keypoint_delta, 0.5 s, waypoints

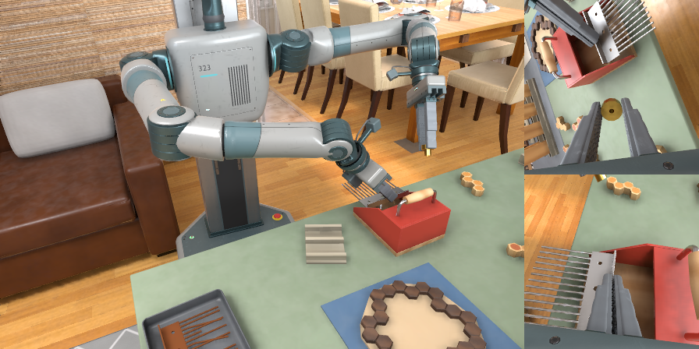R 277 582 770, 59 77 25, 40 -1 -92, 2. L 395 510 877, -6 76 -64, -8 64 77, 29. Camera 653, -4 55 84, 100 7 0

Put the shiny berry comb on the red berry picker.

R499513501501499498497500506 L500500500500496495499503505
